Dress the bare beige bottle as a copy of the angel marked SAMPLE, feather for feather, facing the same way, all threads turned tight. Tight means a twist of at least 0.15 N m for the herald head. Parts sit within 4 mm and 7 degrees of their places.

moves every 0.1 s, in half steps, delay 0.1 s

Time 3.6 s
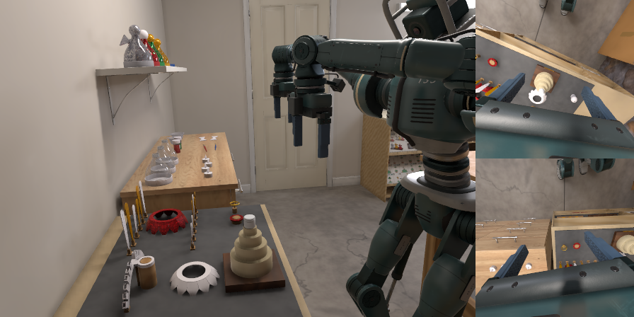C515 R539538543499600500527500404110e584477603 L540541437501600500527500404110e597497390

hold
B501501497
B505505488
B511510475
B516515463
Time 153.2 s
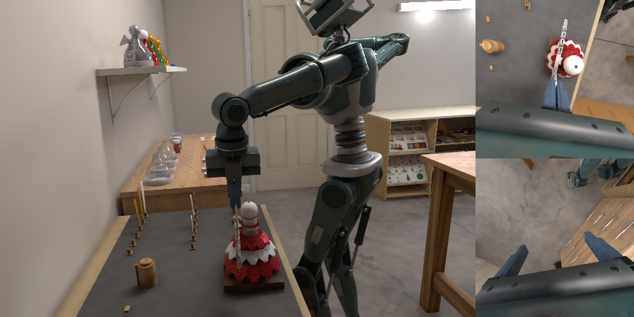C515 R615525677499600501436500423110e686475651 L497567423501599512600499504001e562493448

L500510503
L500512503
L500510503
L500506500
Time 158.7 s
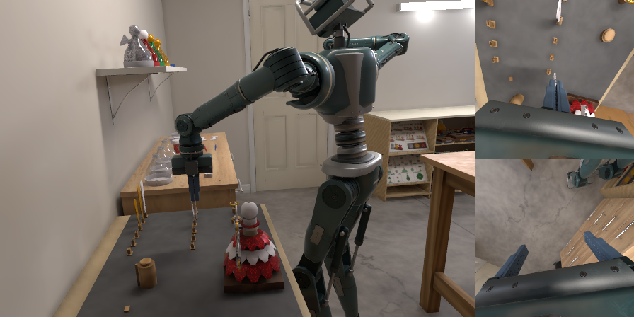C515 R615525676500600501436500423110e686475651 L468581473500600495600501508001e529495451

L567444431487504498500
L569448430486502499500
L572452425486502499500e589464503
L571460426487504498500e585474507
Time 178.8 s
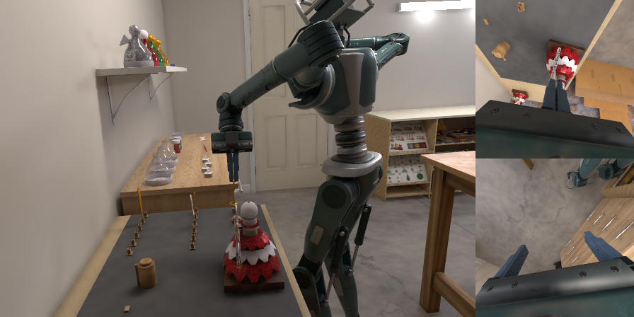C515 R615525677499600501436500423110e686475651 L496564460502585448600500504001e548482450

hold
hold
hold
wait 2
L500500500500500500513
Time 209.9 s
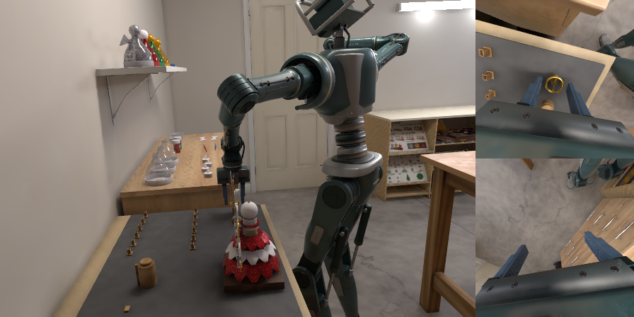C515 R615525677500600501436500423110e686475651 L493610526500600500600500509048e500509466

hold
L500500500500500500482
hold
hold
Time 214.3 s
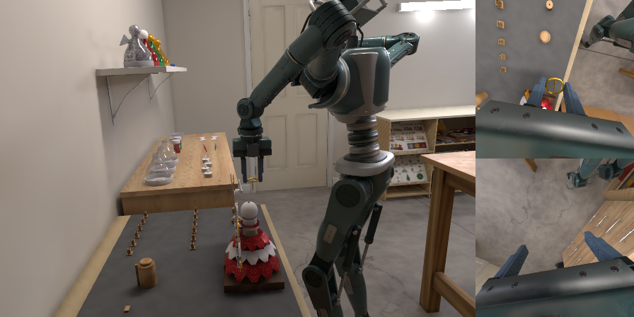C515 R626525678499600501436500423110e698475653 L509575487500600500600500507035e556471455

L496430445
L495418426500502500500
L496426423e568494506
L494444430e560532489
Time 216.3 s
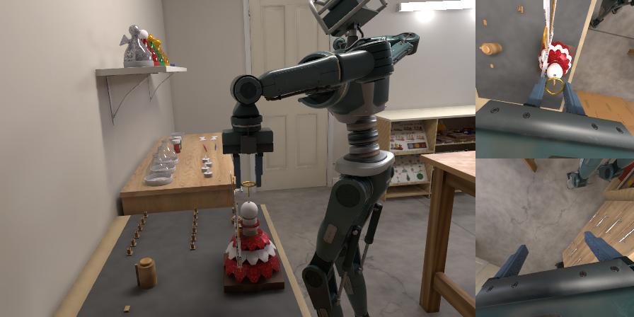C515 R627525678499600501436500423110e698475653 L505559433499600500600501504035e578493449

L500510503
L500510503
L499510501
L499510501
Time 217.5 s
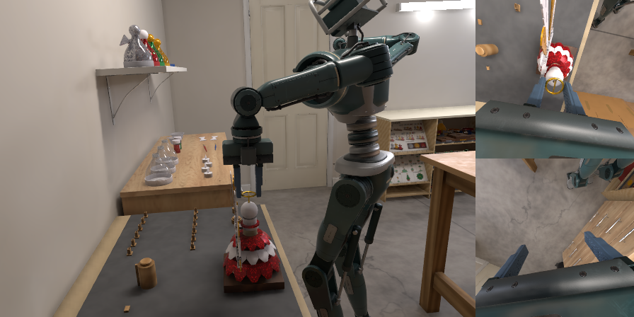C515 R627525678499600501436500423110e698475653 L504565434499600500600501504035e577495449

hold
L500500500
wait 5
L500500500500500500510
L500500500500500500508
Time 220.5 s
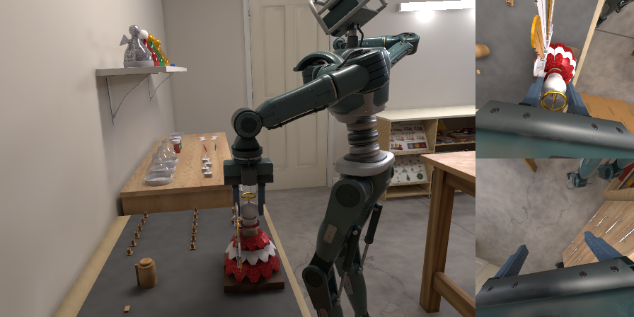C515 R627525678499600501436500423110e698475653 L504577433500600500600500504044e574498448

hold
hold
L500486500500500500493
L500474500
L500474500
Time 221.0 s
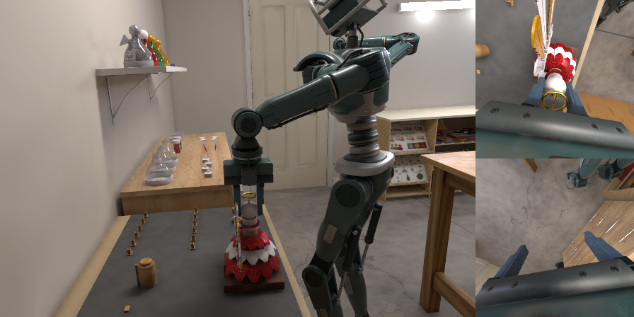C515 R626525678500600501436500423110e698475653 L504576433500600500600500504039e575498448

hold
L500484500
Le506504500
hold
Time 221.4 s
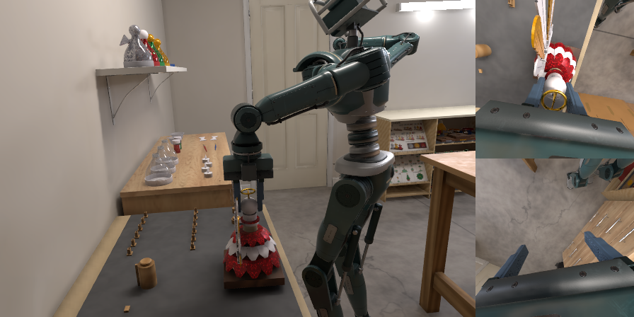C515 R626525678500600501436500423110e698475653 L504574433500600500600500504039e575497448

hold
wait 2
L501492501
L503492503
hold
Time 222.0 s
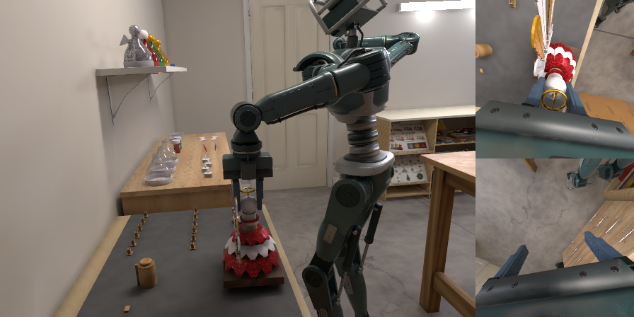C515 R626525677500600501436500423110e698475653 L504573433500600500600500504039e575498448

hold
hold
L500492500500496500500
L501492501500490500500
L501492501500486500500
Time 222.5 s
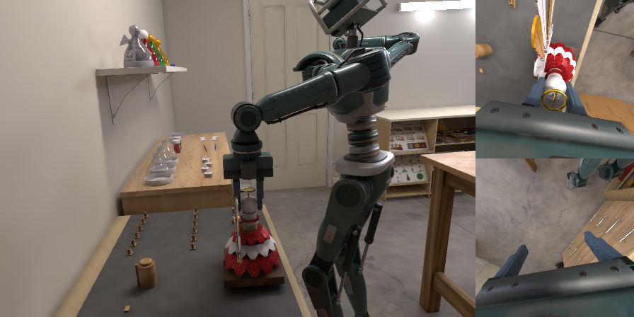C515 R626525677500600501436500423110e698475653 L504573433500600500600500505039e575498448

L501492501500482500500
L500492500500478500500
L500494500499472501500
L501494501499468501500
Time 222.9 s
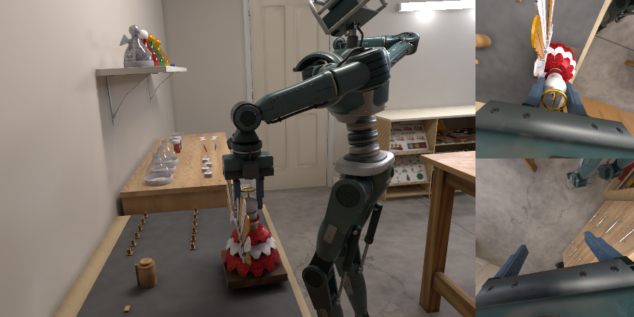C515 R626525677500600501436500423110e698475653 L504573433500600501598500518039e575497448

L501492501500464500500
L501492501503462500500
L500492500500462500500e500502500
L501492501499462501500
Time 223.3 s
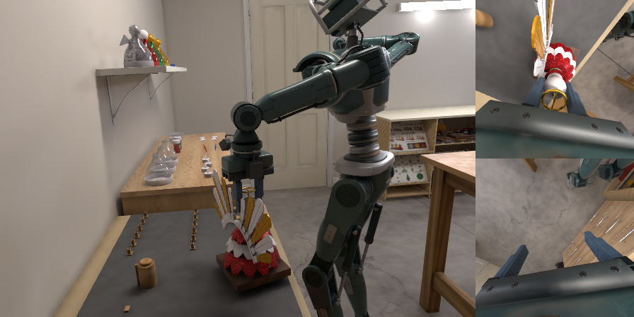C515 R626525678500600501436500423110e698475653 L504573433500600501590500543039e575496448

L501492501500462500500
L501492501501462501500
L501492501500462500500
L501492501500462500500
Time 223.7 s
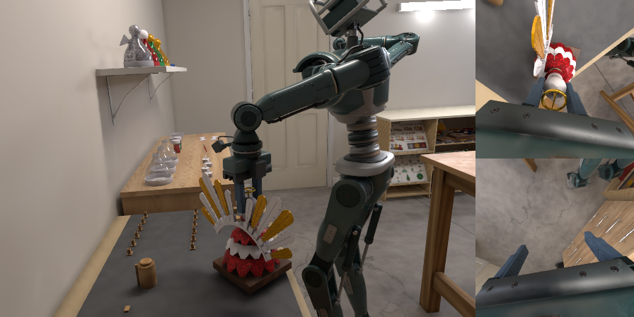C515 R626525678500600501436500423110e698475653 L504573433500600500574500567039e575496448

L501492501500462500500
L499492501500462500500e500500500
L500492500500462500500
L500492500500462500500
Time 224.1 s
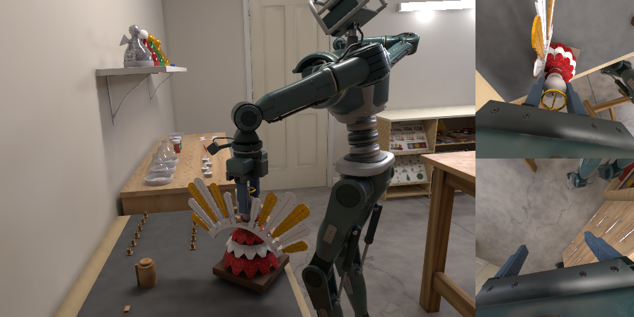C515 R626525678500600501436500423110e698475653 L504573433500600500552500586039e575495448

L501492501500462500500
L501492501500462500500
L501494501500462500500
L501494501500462500500e500500500
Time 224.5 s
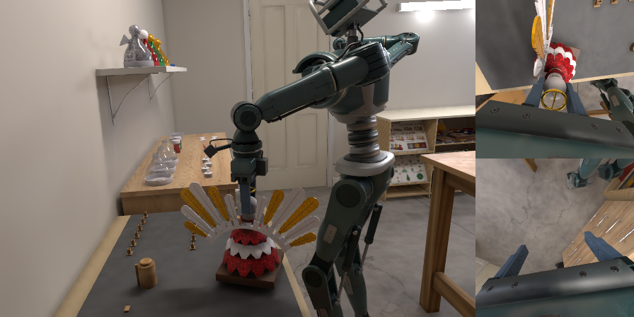C515 R626525677500600501436500423110e698475653 L504573433500600500525500597039e574494449

L501492501500462500500
L501492501500462500500
L501492501500462500500
L501492501500462500500
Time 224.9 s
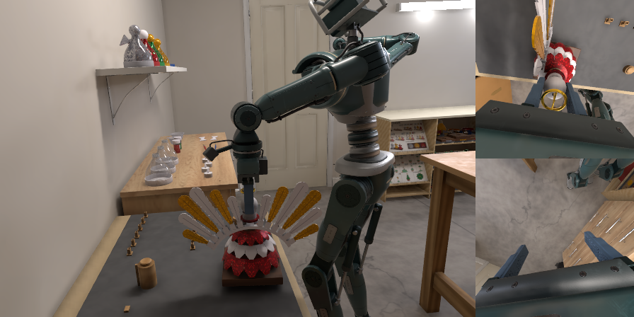C515 R626525677500600501436500423110e698475653 L504573433500600500497500600039e574493449

L500492500500462500500
L500492500500462500500e500498500
L501492501500462500500e503500500
L501492501500462500500
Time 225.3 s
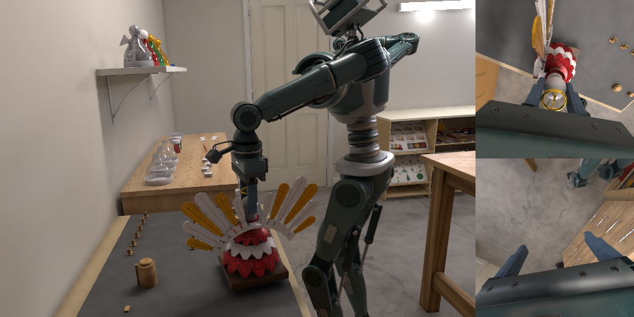C515 R626525678500600501436500423110e698475653 L504573433500600500468500595039e573492449

L501492501500462500500
L501492501500462500500
L501492501500462500500
L501492501500462500500
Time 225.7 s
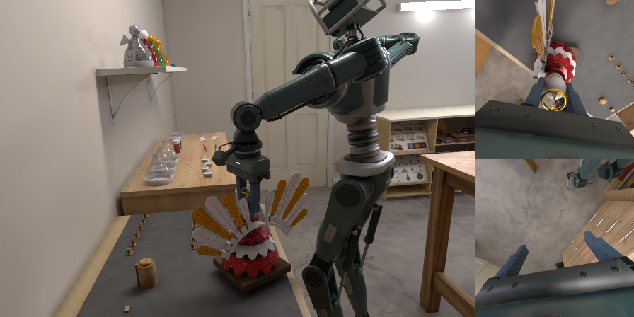C515 R626525677500600501436500423110e698475653 L504573433500600500443500582039e573491449

L501492501500462500500e500500500
L501492501500462500500
L500492500500462500500
L500492500500462500500
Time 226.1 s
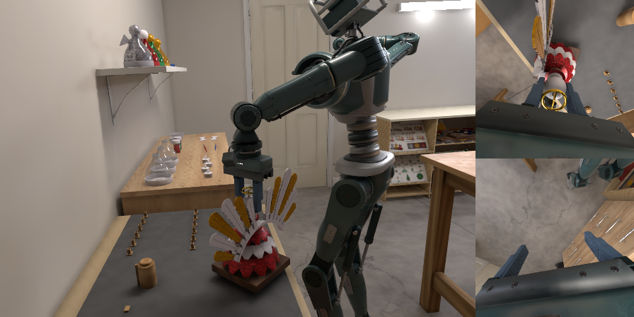C515 R626525677500600501436500423110e698475653 L504573433500600500422500562039e573491449

L501494501500460500500
L501492501500462500500
L501492501500462500500
L501492501500462500500e500498500
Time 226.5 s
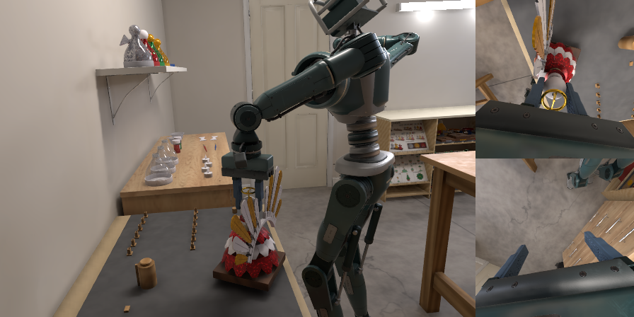C515 R626525677500600501436500423110e698475653 L504573433500600500407500537039e572489449

L501492501500462500500
L501492501500466500500
L500492500500470500500
L501492501500476500500
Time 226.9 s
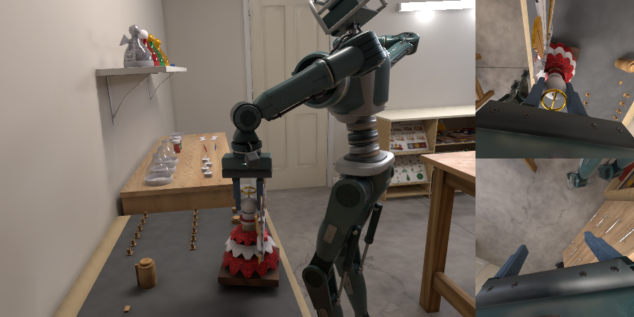C515 R626525677500600501436500423110e698475653 L504573433500600500401500510039e572488449

L501492501500480500500
L501492501500484500500
L501492501500490500500
L500492500500494500500
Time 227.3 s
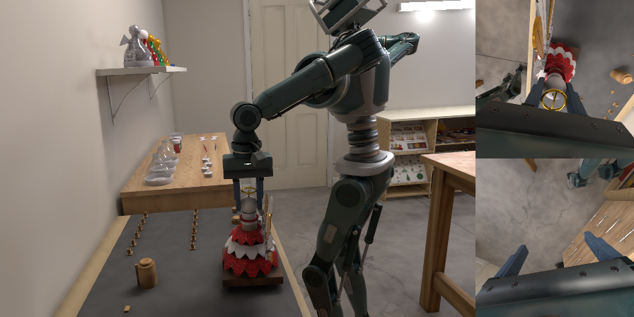C515 R626525677500600501436500423110e698475653 L504573433500600500400500494039e571487449

hold
hold
L501492501
L501494501
L501500501
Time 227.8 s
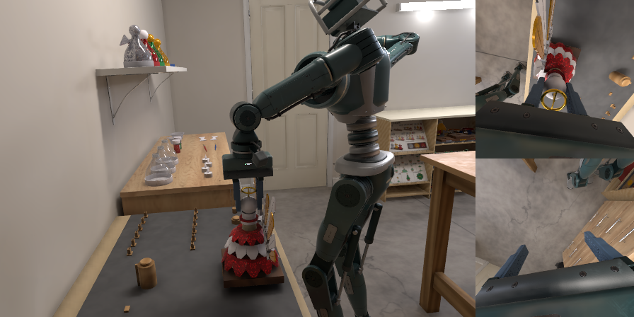C515 R626525677500600501436500423110e698475653 L504573433501600500400501492039e571487449

L501508501
L501510501
L501506501
L501502501
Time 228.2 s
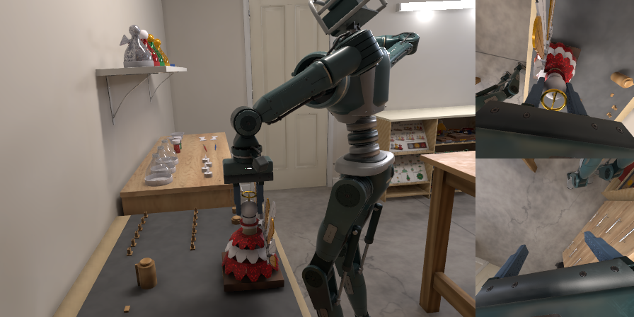C515 R626525677500600501436500423110e698475653 L504576433500600500400500492039e570488449

L500502500
hold
hold
hold
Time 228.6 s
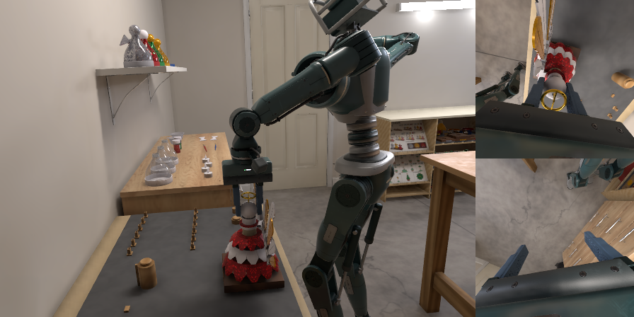C515 R626525678500600501436500423110e698475653 L504577434501600500400501492039e569488449

L500494500500500500500
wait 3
L501492501
hold
hold
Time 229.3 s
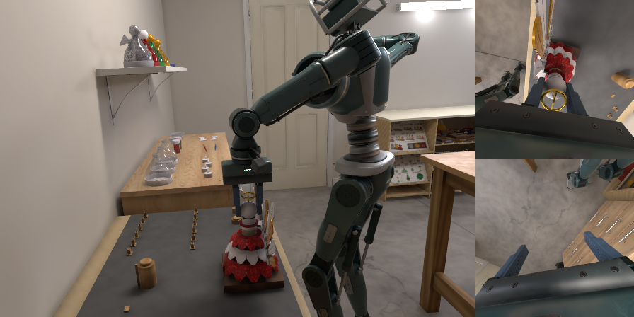C515 R626525678500600501436500423110e698475653 L504577434501600500400501492039e569488449

hold
hold
L500498500500500500510
L500498500500500500505
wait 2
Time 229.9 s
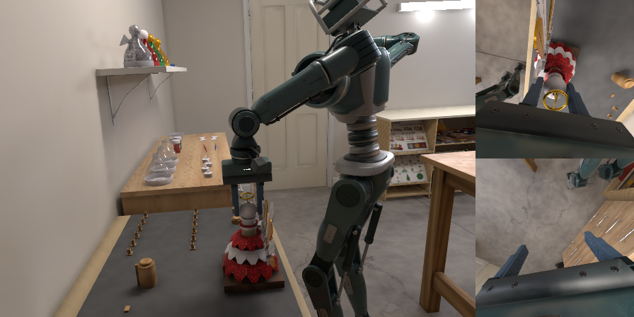C515 R627525678499600501436500423110e698475653 L504576433501600500400501491044e569488449

L501502501500500500512
hold
hold
hold
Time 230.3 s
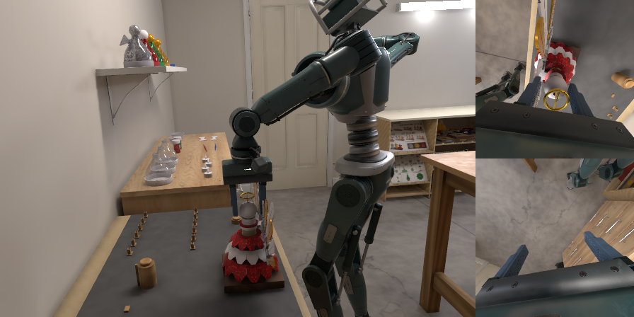C515 R627525678500600501436500423110e698475653 L504576434501600500400501492056e569488449

Le494488503
L497500500500500503500e481464509
Le467448514
Le458444519
